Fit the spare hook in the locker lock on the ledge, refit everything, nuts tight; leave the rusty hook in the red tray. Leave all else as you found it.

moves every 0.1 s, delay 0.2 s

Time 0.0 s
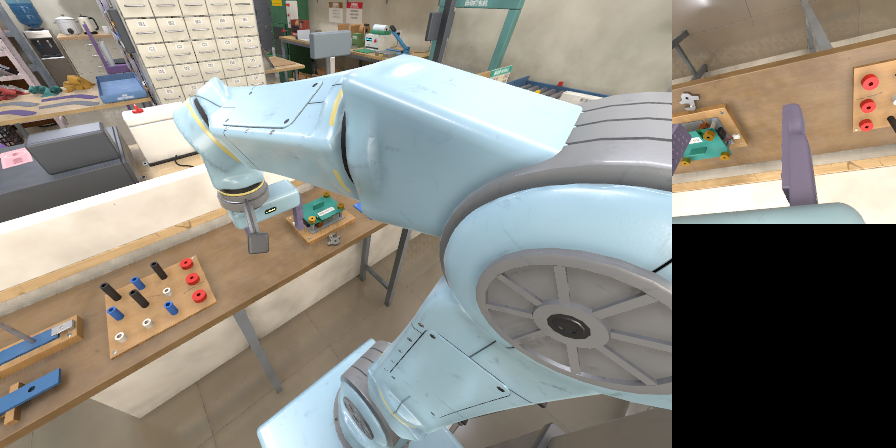C543 R463581325500600500420499440072e524521272

hold
B500496500
B500485500
B501470500
B501457500
B501448499
B501444499
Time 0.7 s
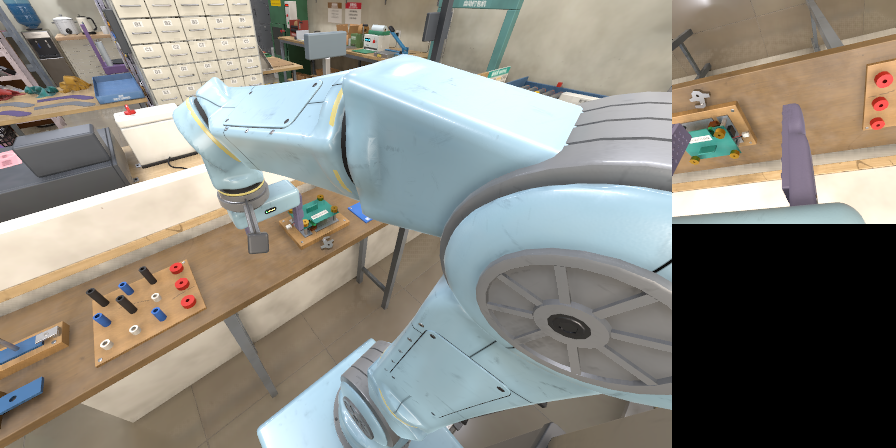C543 R463581325500600500420500440072e524521271

B501444500
B501450500
B501459500
B501472499
B500486500
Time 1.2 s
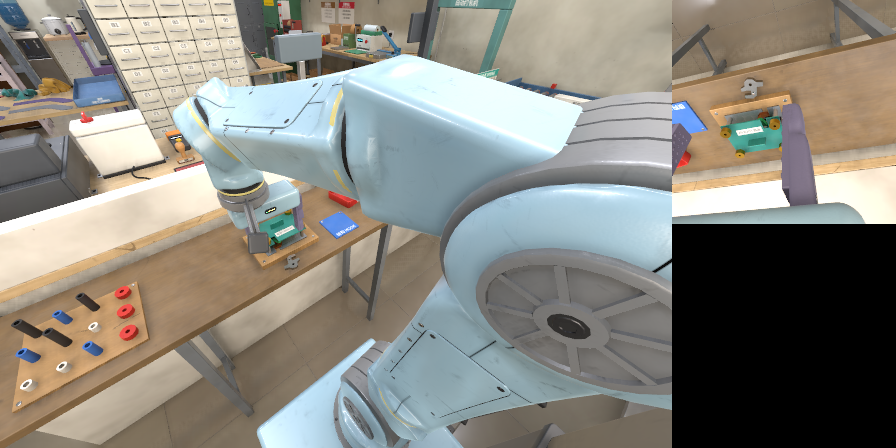C543 R463581325499600500420499440072e522521271

hold
hold
hold
hold
hold
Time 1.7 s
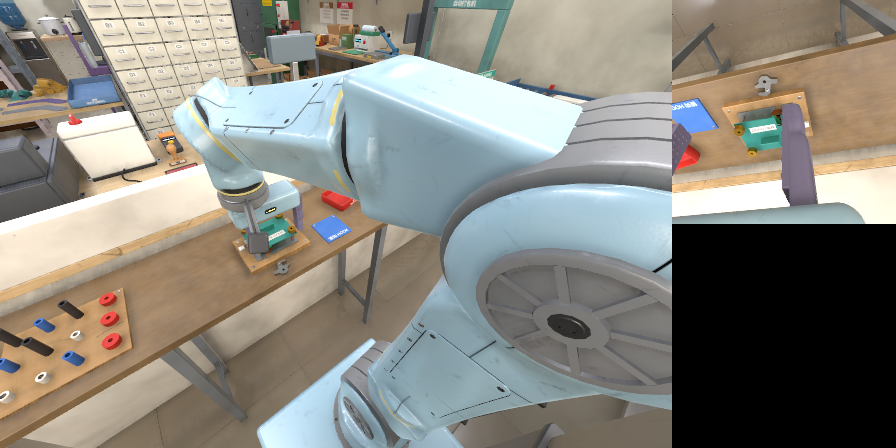C543 R463581325500600500420499440072e524521272

R504504511500501500500
R508510523500503500500
R511519534500506500500
R513525540501508500500
R514529543501509499500
R514530542500510500500
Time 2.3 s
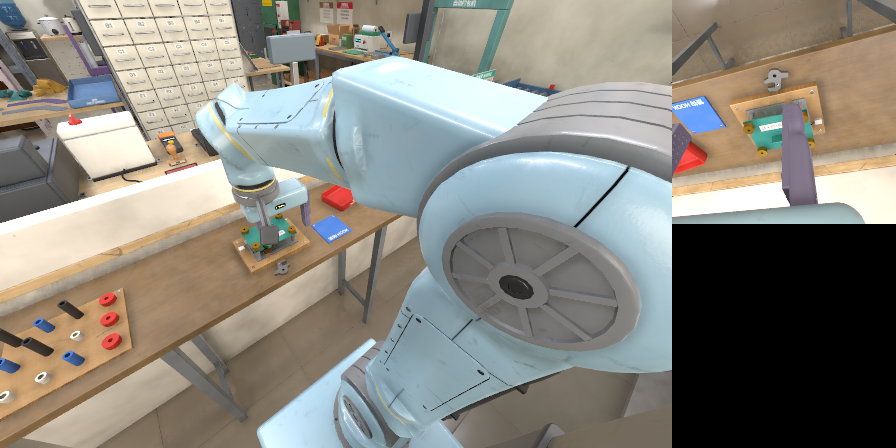C542 R467586336499600500416499446072e519520278

R513530540500509500500
R512527535500508500500
R509523527501506500500
R506519519501503500500
R503511509
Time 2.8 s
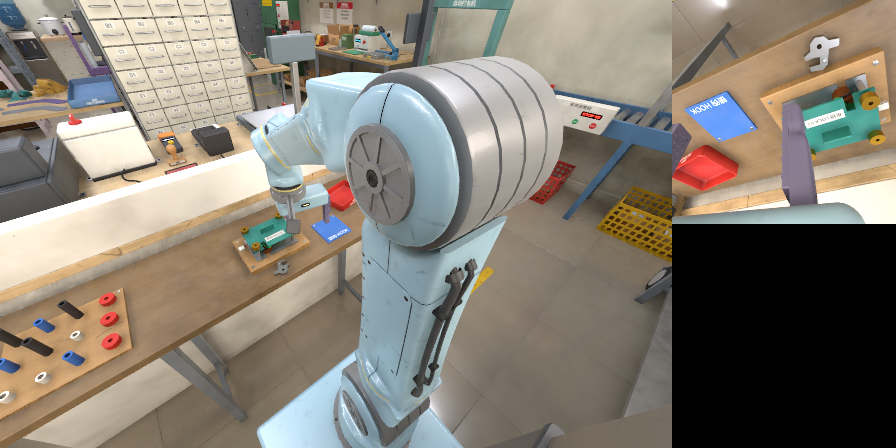C543 R473602357500600499408499460072e510520293

hold
hold
hold
R500500500
hold
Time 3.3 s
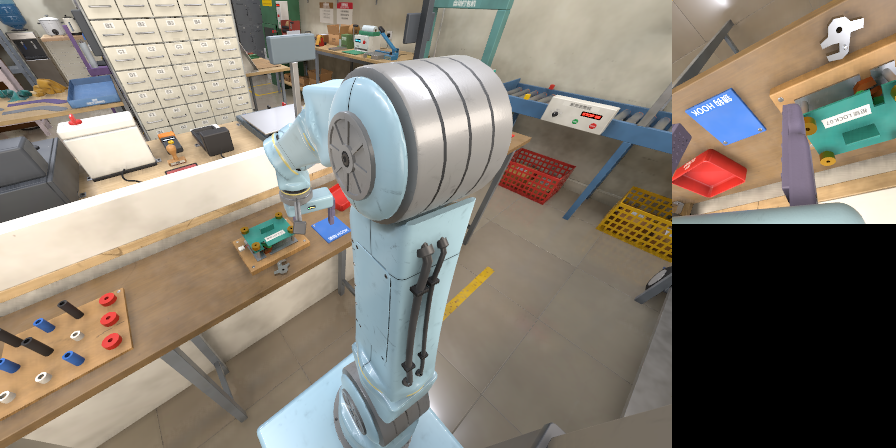C543 R474606361500600500408500461072e509521295

R497500504500500500460
R491500511500501500460
R482505521500501500460
R475513529500500500467
R475520530
R480524524
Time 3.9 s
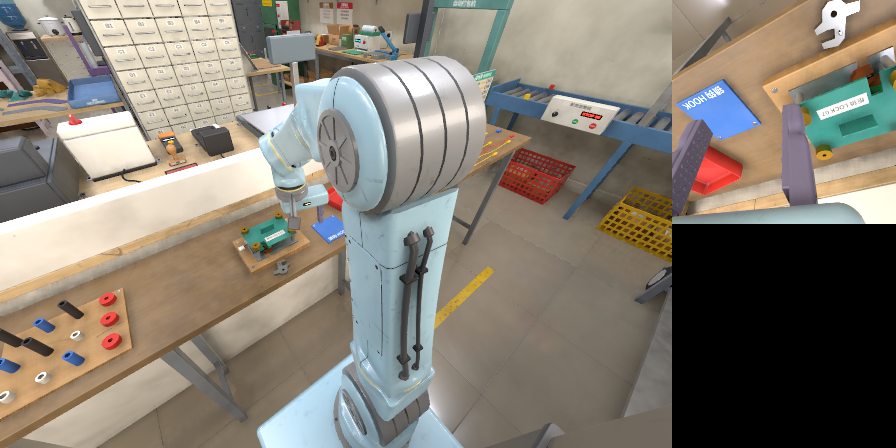C542 R467608369500600500408500462034e503523304

R488524514
R496522505
R500518501
R501511501
R502505500
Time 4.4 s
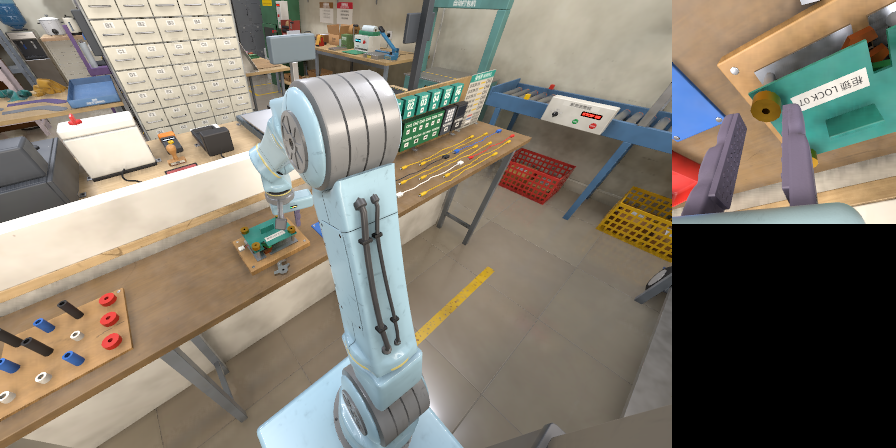C543 R462620376500600500408500462028e496527315

R501502500
hold
R500500500
hold
R500500500500500500472
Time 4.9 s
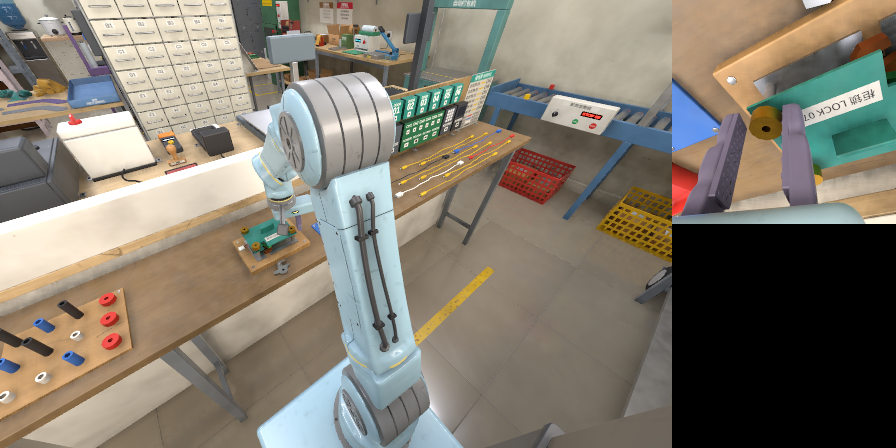C543 R462622376500600500408500462028e496527316

hold
R500500500
hold
hold
hold
R500500499500488500500
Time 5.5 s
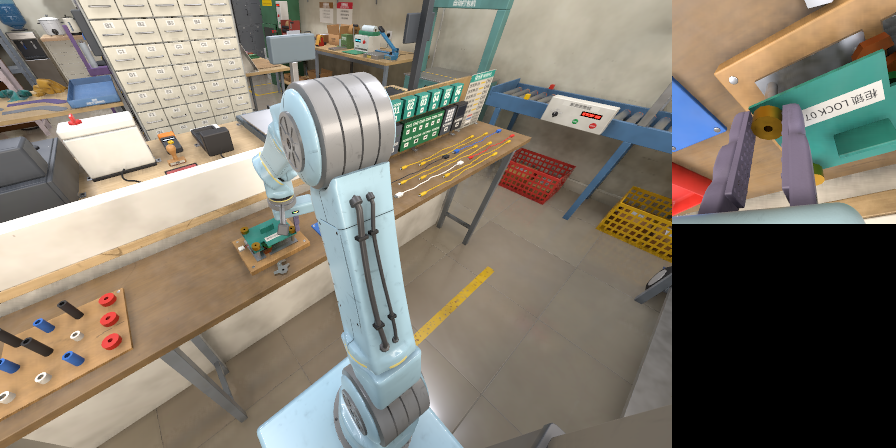C543 R462622376500600500408500462020e496527316

R501500498500467500500
R503500498500452500500
R503500498500447500500
R503500499500458500500
R501500500500479500500
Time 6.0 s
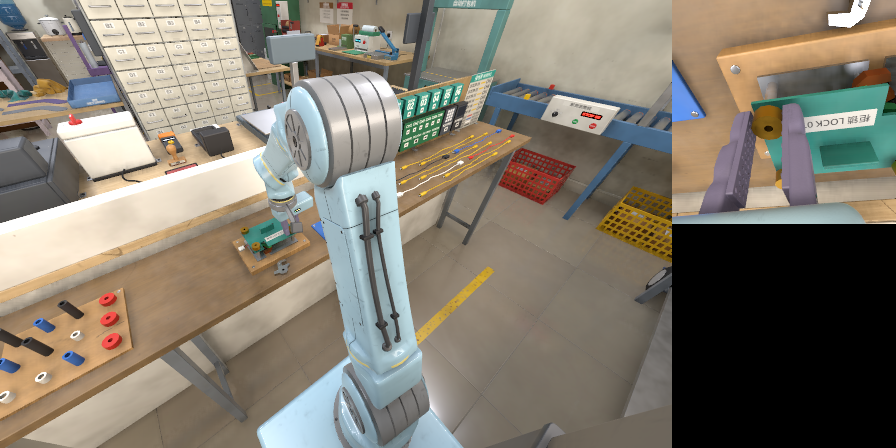C542 R463622375500600500438500422020e499527316

hold
hold
R500500501500500500510
R500500501500500500508
hold
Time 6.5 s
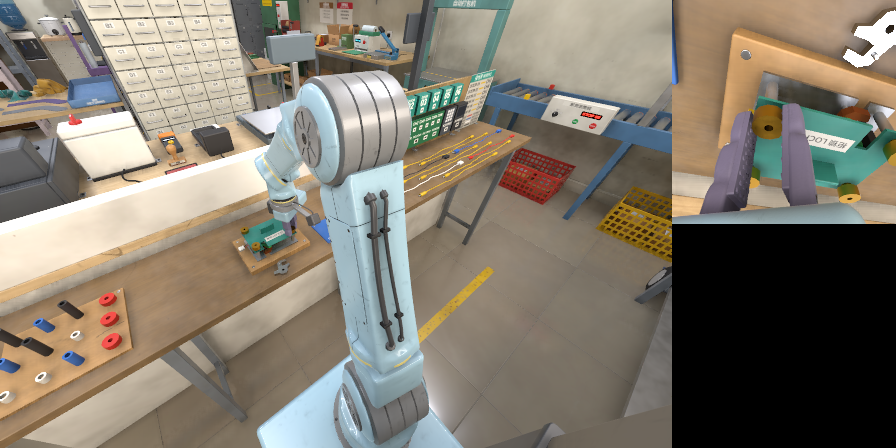C542 R464622375500600500463500407020e499527317

hold
R501500501
R507500500
R514500500
R516500506
R513500515
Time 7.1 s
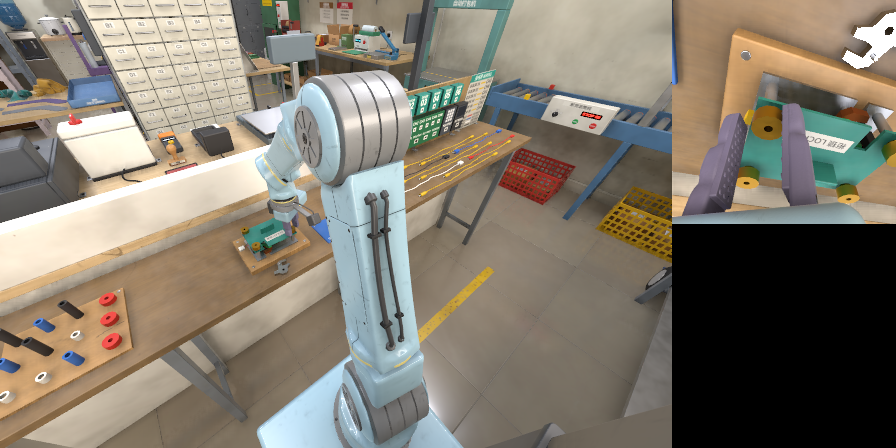C542 R466622374499600500464499407028e501526316

R505500520
R496500518
R488500513
R482500509
R482500501
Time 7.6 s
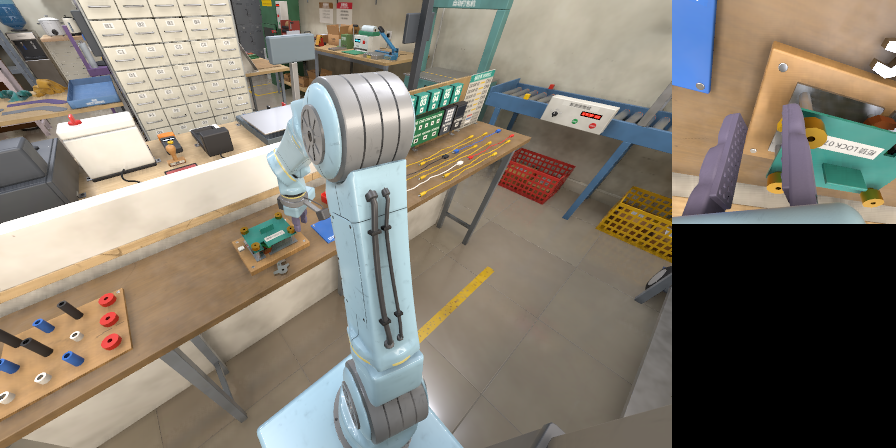C543 R468622381500600500463500407028e500528320

R484500493500501500500
R488500486
R494500481
R505500483
R513500487
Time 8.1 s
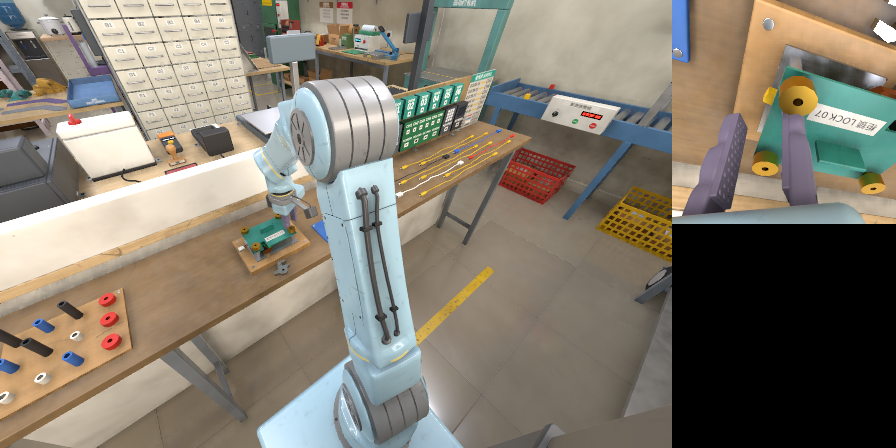C543 R461621379500600501463501407028e498528319

R519500493
R518500498
R516500506
R513500514
R506500521
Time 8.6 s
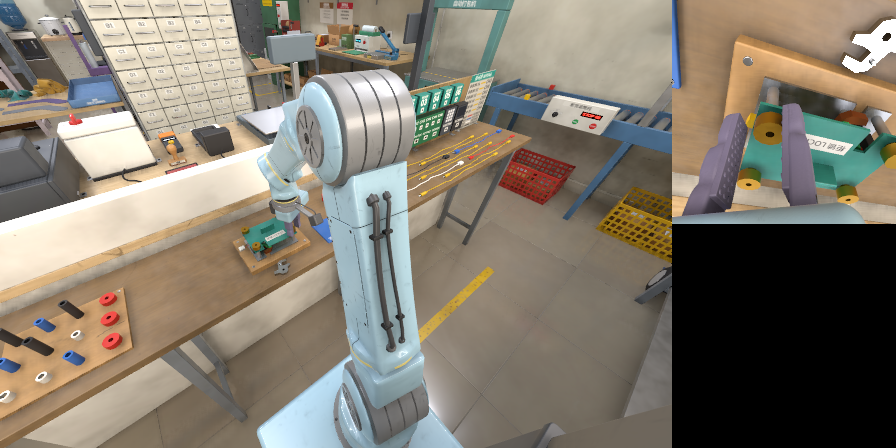C542 R467621374500600500463499407028e501526316

R496500519
R488500513
R483500508
R482500500
R484500493
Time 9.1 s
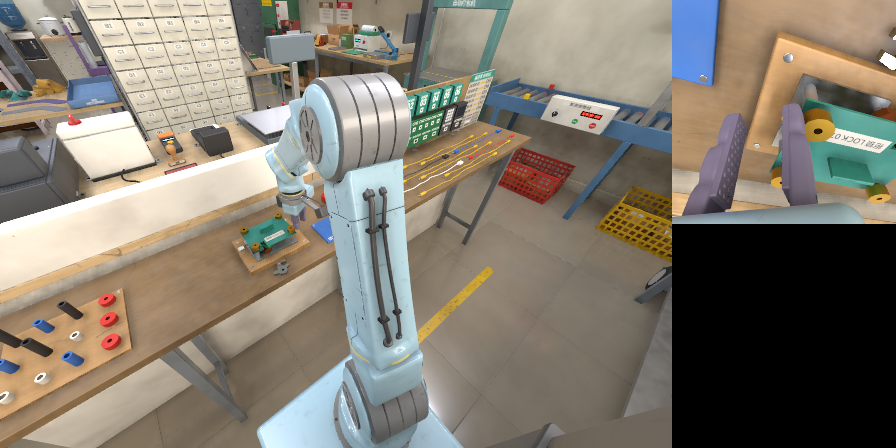C543 R466621382500600500463500407028e499529321

R488500486
R494500481
R505501483
R513501486
R519500493
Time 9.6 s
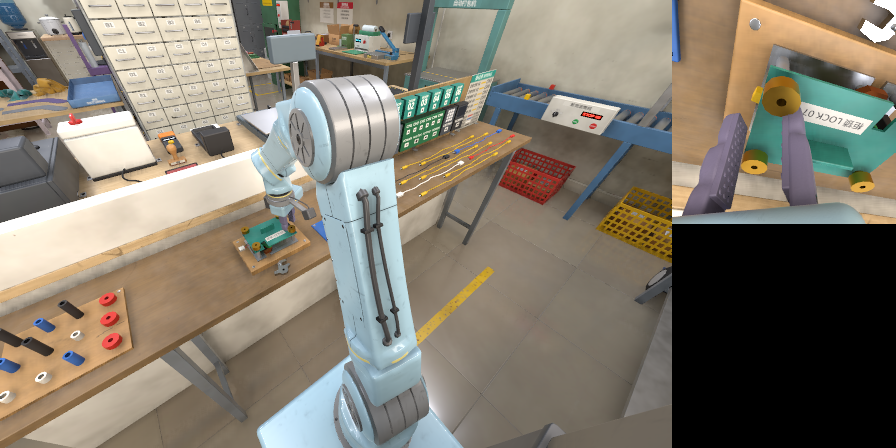C543 R461621377500600500463500407028e499528318

R518500498
R517500506
R513500514
R506500521
R496500519
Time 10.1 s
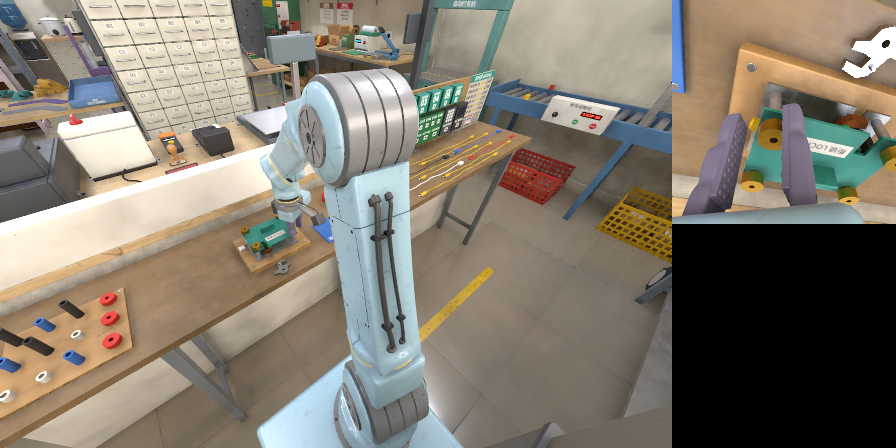C542 R468621375500600499463499407028e501526317

R488500513
R483500508
R483500500
R484500493
R489500486
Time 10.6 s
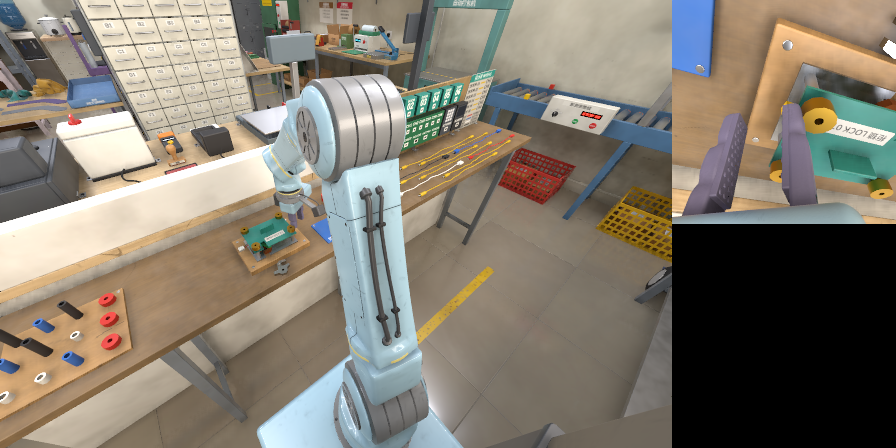C543 R464621382500600500463500407028e498529321

R496500483
R505500485
R512500487
R511500494
hold
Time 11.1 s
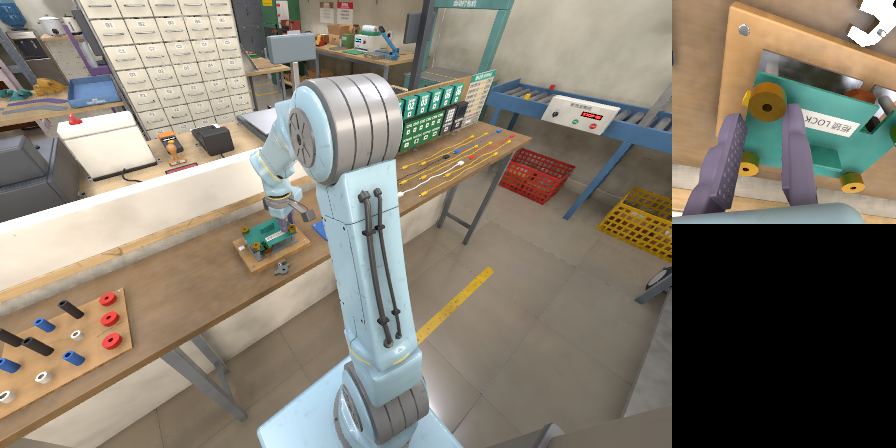C542 R462621376500600500463500407028e499527317

hold
R500500500500500500472
hold
hold
hold
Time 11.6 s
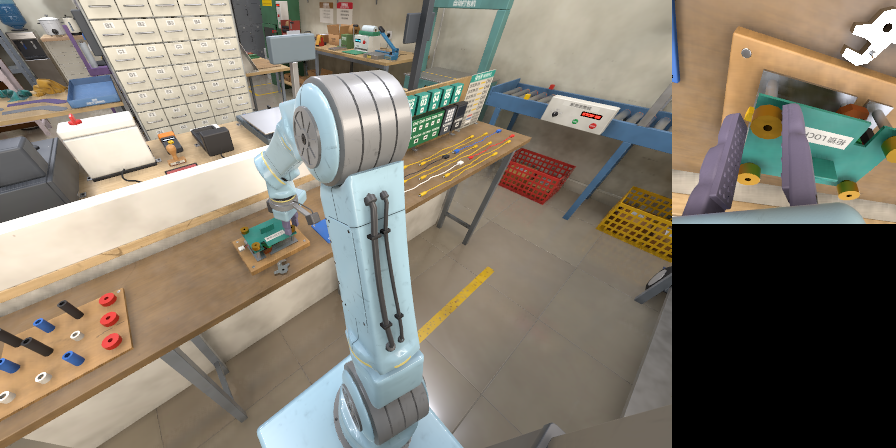C543 R464621375500600500463500407021e499527316

hold
hold
R500500500500499500500
R501499500500492500500
R502497500500487500500
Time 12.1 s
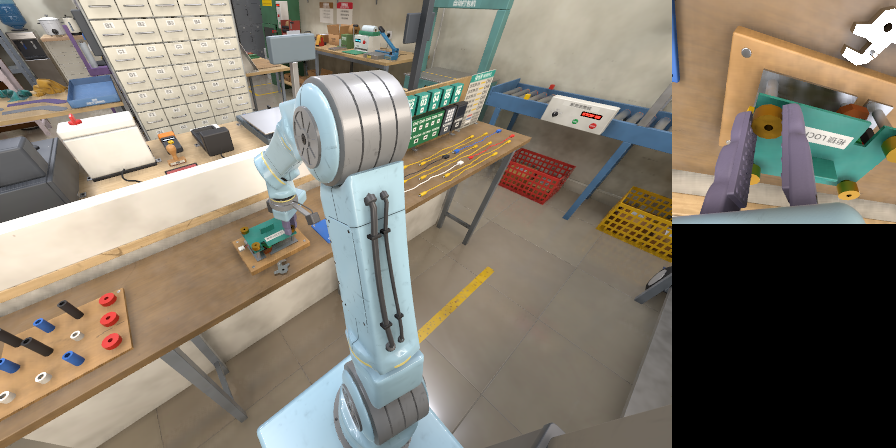C543 R464621375500600500463500407020e499527316

R502490500500490500500
R502484504
R505491520
R509505536
R511518545
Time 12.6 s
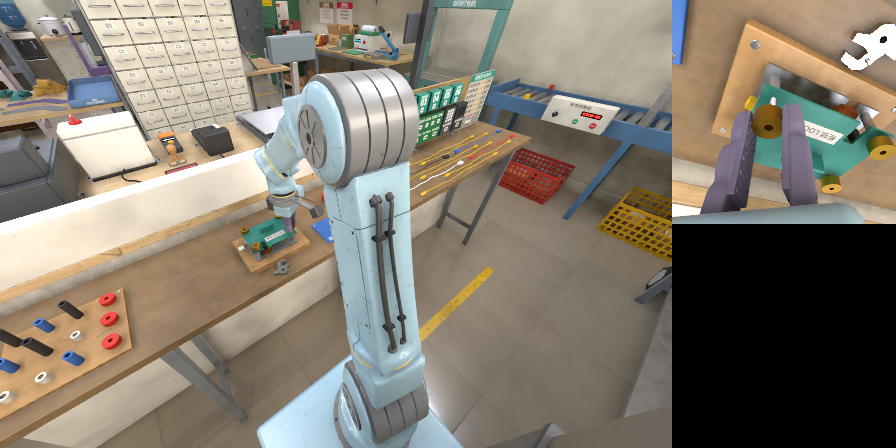C542 R464616377500600501476500403020e501527317

R512524546
R511527543
R509526534
R505524520
R502522508
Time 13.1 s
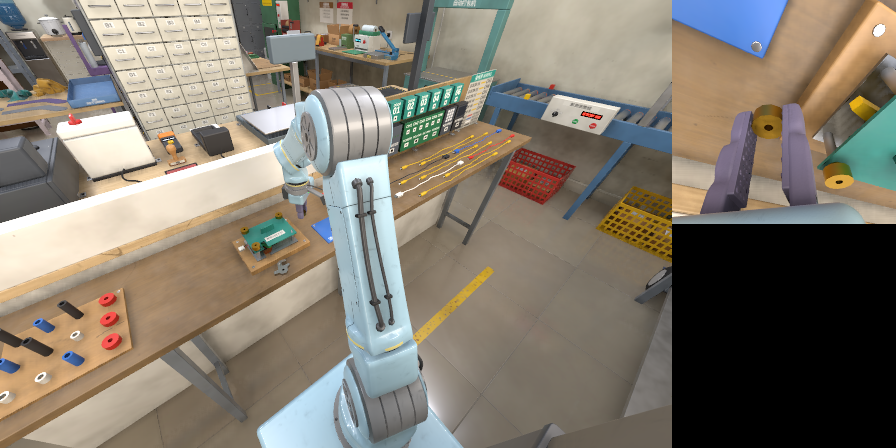C543 R470627399500600500476500403020e498537336

R501516501
R500509500
R500503499
hold
hold
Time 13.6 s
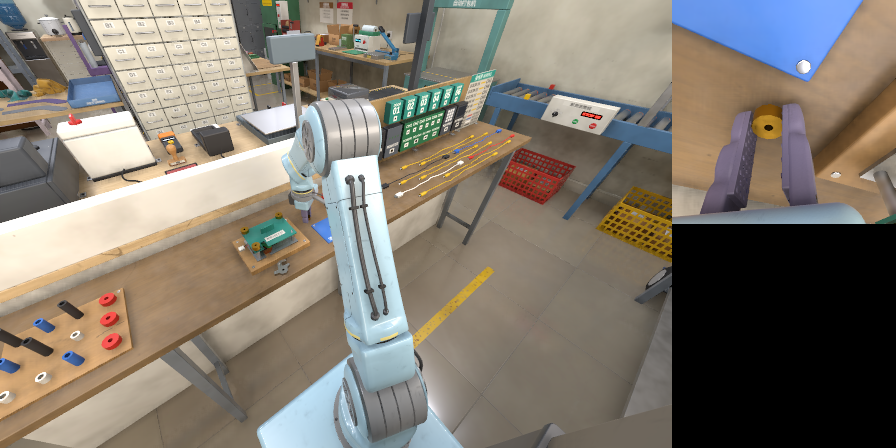C542 R471635403500600500476500403020e497539341

R500500500
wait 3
R500500500500500500510
R500500500500500500509
hold
hold
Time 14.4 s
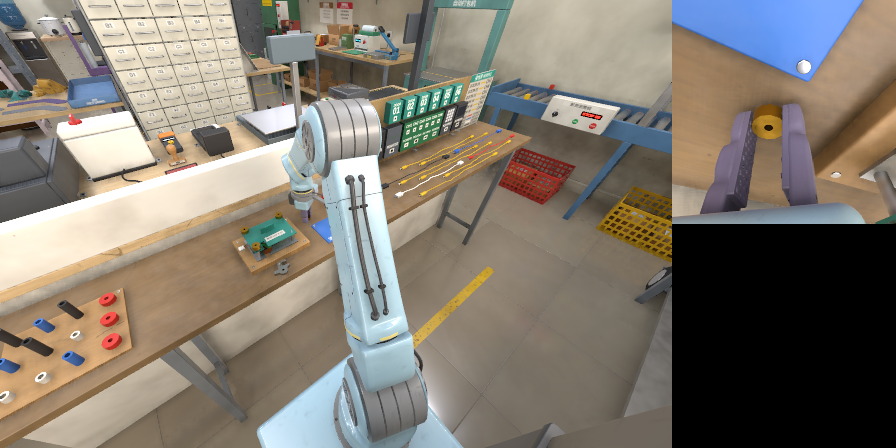C543 R471635403500600500476500403026e497539340

R500496500
R499485499
R493472495500508500500
R481462488500525500500
R470460483500539500500
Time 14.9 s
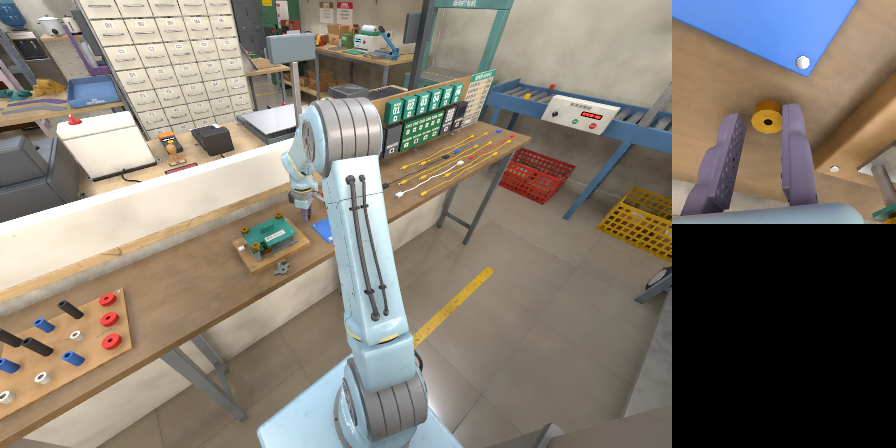C543 R470629402500600500472500404029e497537337

R466465481500545500500
R468473483500545500500
R471487484500538500500
R476503486500528500500
R486517492499515500500
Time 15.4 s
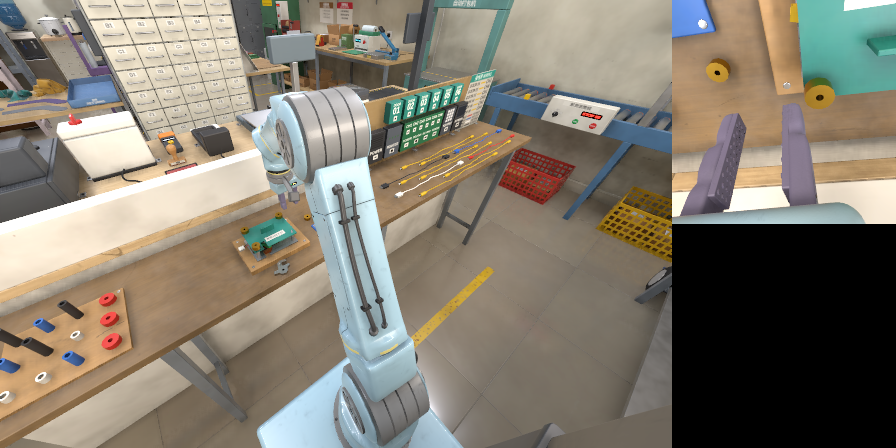C542 R455613394500600501416500445029e489533325

R496523498
R501519501500501500500
R502510500
R501503500
hold
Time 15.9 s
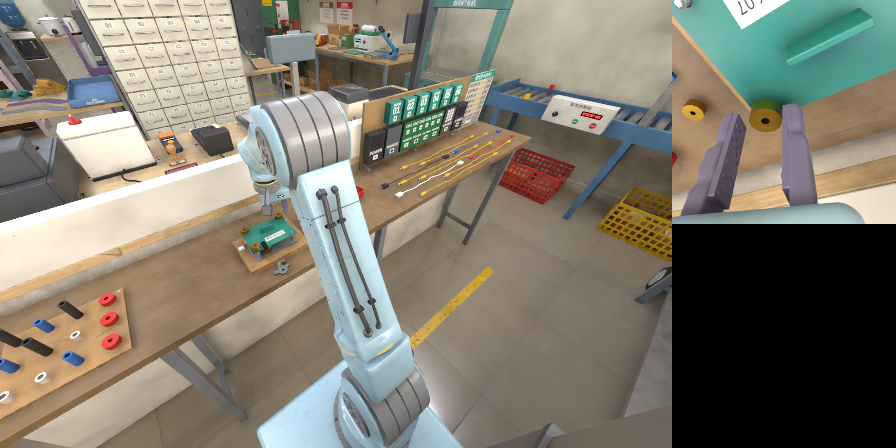C542 R451621391500600500407500463029e486535327

R500501500
hold
R500500500500500500472
hold
hold
R500500500
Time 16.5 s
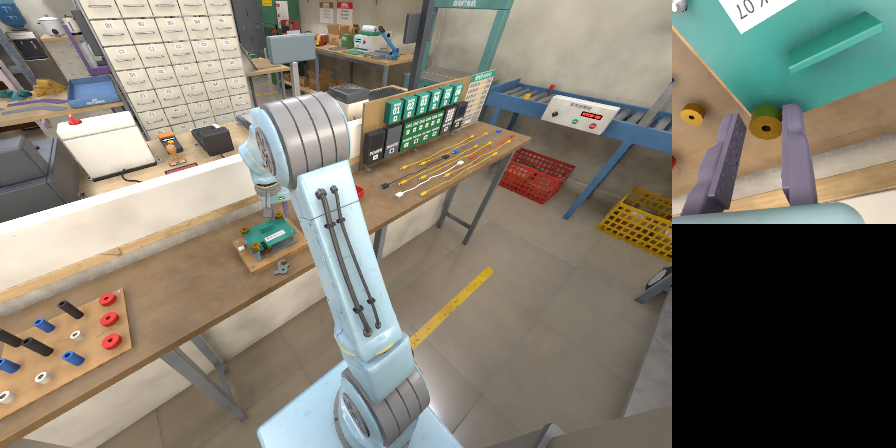C543 R451622391500600500407500463023e486535327

hold
hold
R499500500500497500500
R501500499500479500500
R502500497500459500500
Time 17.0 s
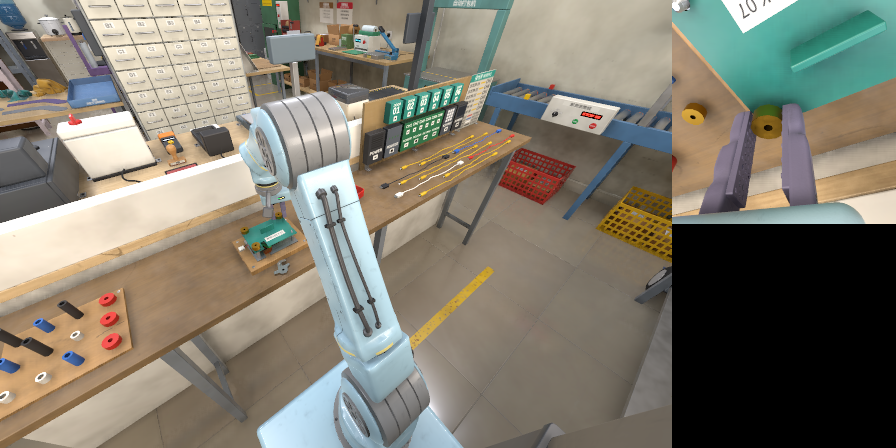C543 R451622391500600500408500461020e486535327

R503500497500449500500
R504500498500449500500
R503500499500467500500
R501500500500487500500
hold
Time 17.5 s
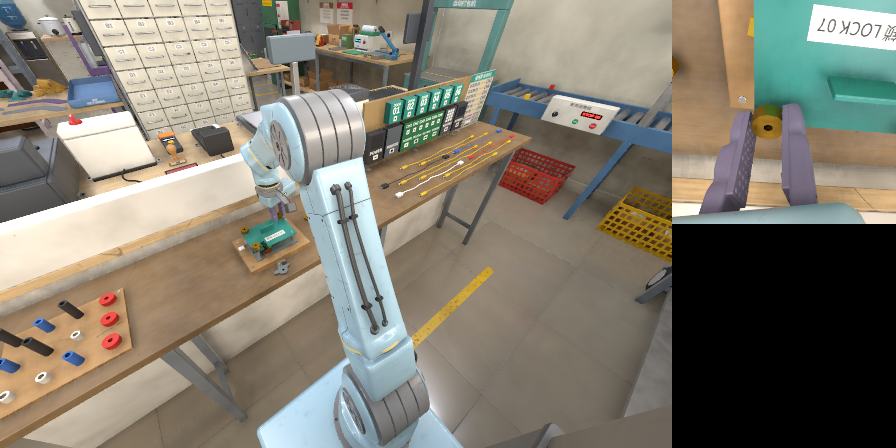C542 R452622390500600500458500409020e491534329

hold
R500500501500500500510
R500500501500500500508
hold
hold
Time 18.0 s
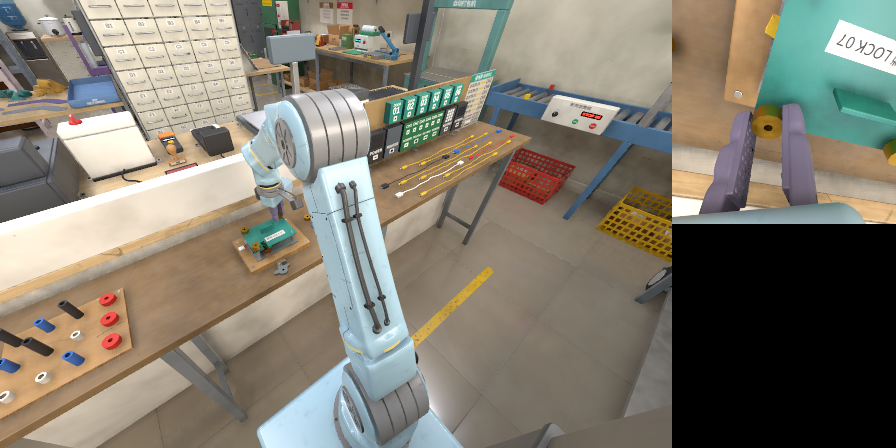C542 R452622389500600500463500407028e491534329

R504500501
R510500500
R515500502
R515500510
R511500518
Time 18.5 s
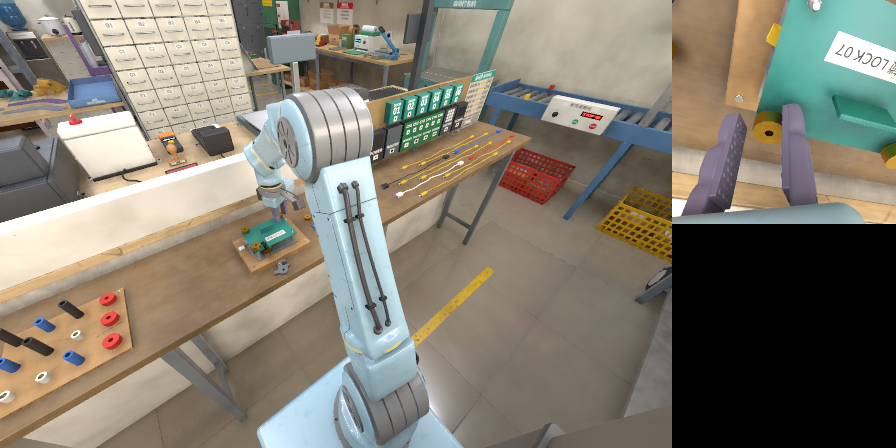C542 R455622389499600499463499407028e493533328

R503500523
R492500516
R485500511
R482500505
R483500498
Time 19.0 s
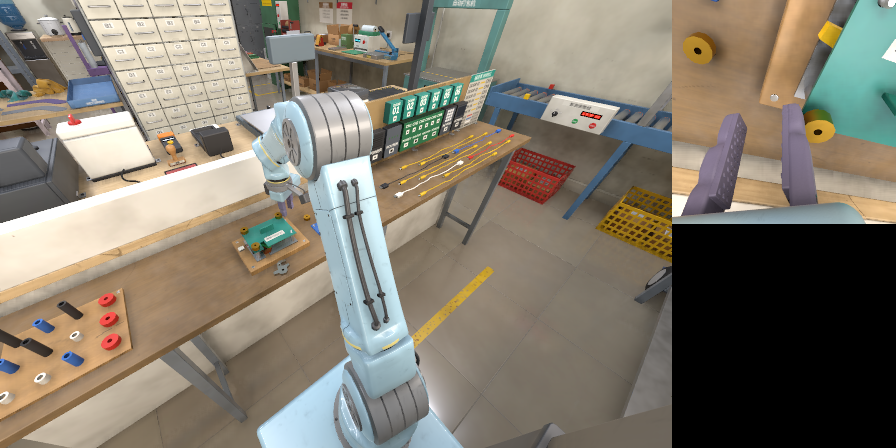C543 R455622396500600500463500407028e492536333

R484500490
R488500483
R498500482
R508500485
R515500489
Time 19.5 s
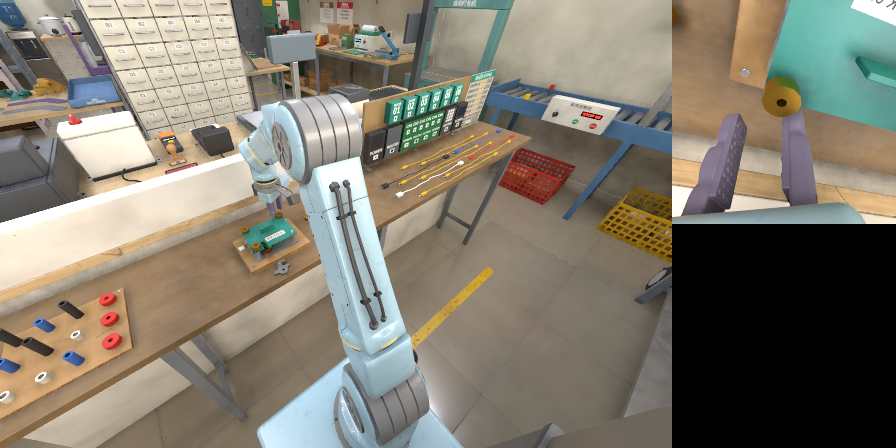C543 R450621391499600501463500407028e490535331

R519500495
R517500501
R515500509
R512500517
R504500523
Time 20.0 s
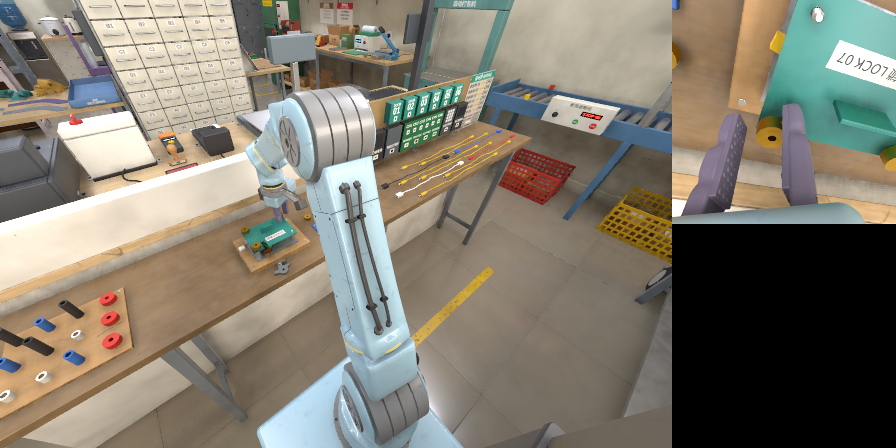C542 R457621390500600499463499407028e493533329

R492500518
R485500511
R481500505
R483500498
R485500490
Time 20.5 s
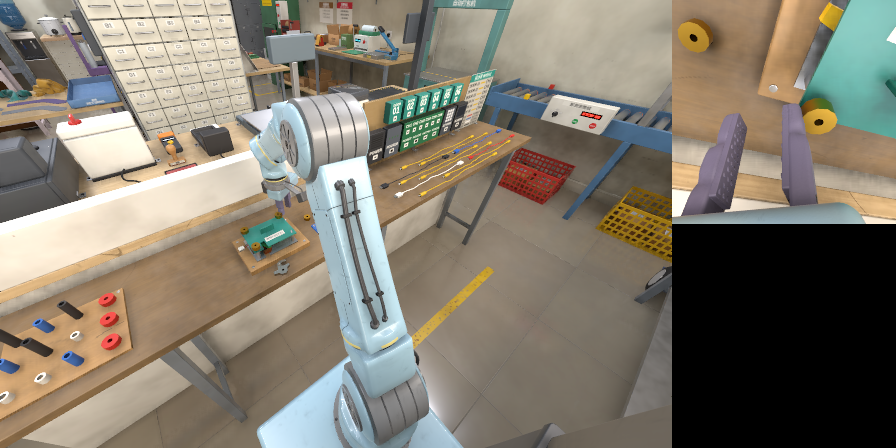C543 R453621397500600500463500407028e491536333

R489500483
R498500482
R508500485
R515500490
R519500495
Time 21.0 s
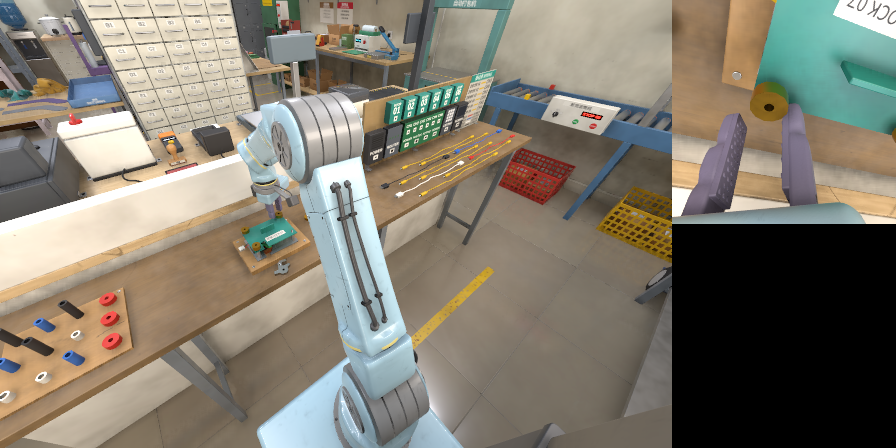C542 R451621390499600500463500407028e491534329

R518500501
R516500509
R511500517
R503500523
R492500518
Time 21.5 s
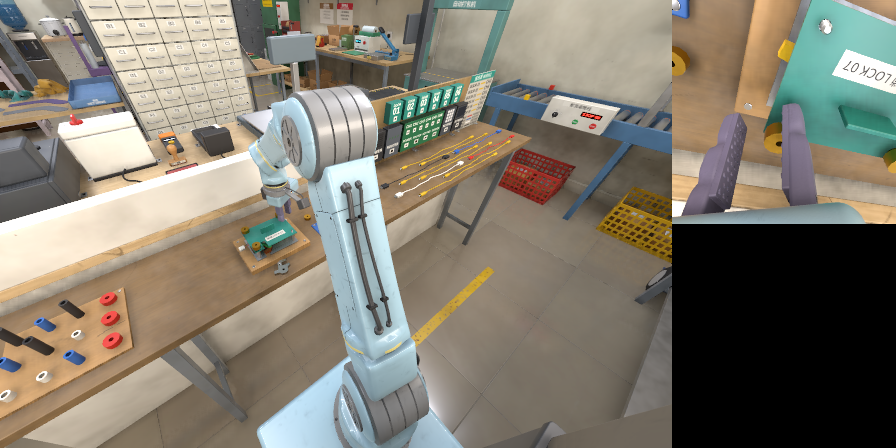C543 R458621393500600500463500407028e493533329

R485500512
R482500504
R484500497
R485500490
R489500484
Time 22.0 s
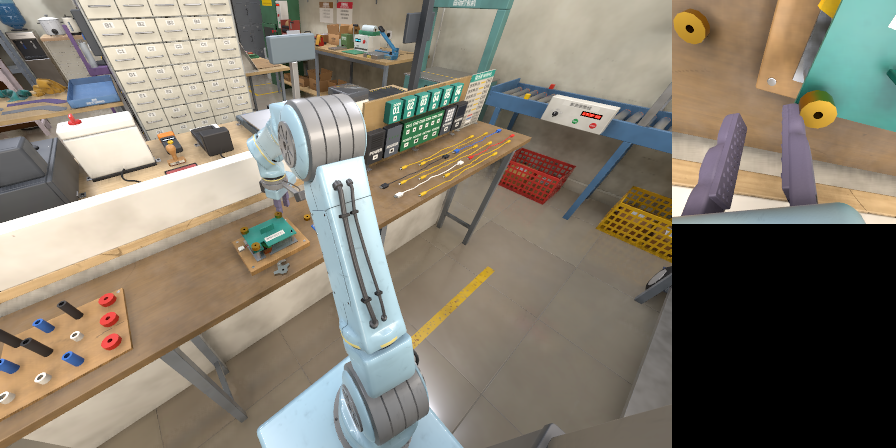C543 R452621397500600501463501407028e490537333

R499500484
R507500486
R511499490
R508500496
R503500499
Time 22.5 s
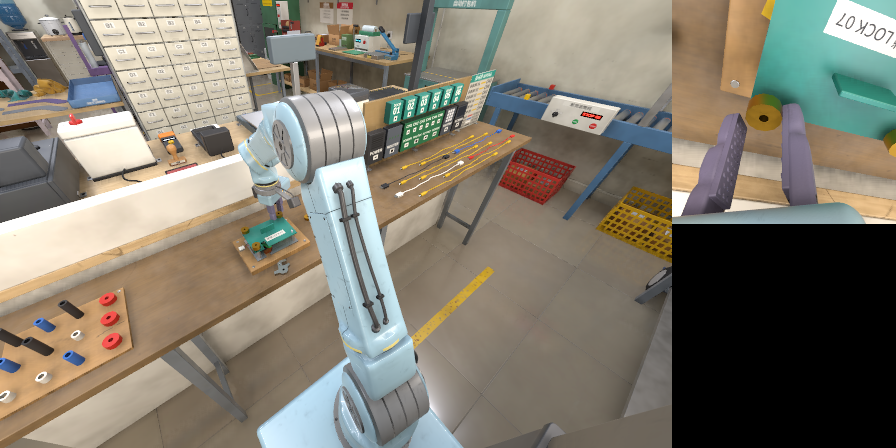C543 R451621390500600500463500407028e491534329

hold
hold
R500500500500500500472
hold
hold
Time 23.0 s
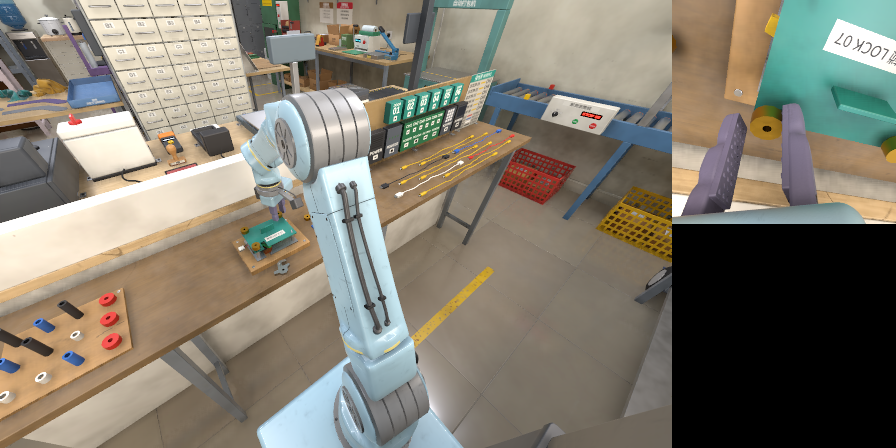C543 R452621389500600500463500407022e492534328

hold
hold
hold
R500500500500496500500
R501499501500489500500
